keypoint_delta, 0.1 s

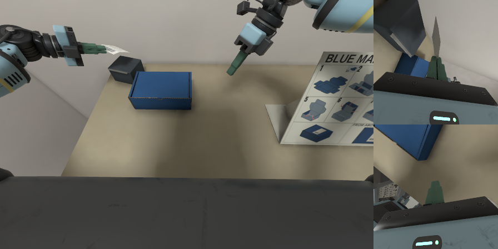R 147 263 359, -36 93 -11, 66 33 67, 0. L -331 272 500, 78 35 51, 29 -94 19, 0. Base. Head 1 60. Camera 446, 0 86 51, 100 0 0

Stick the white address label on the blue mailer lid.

R496503502491496502498500506 L521500488498496507495504504 B500500500
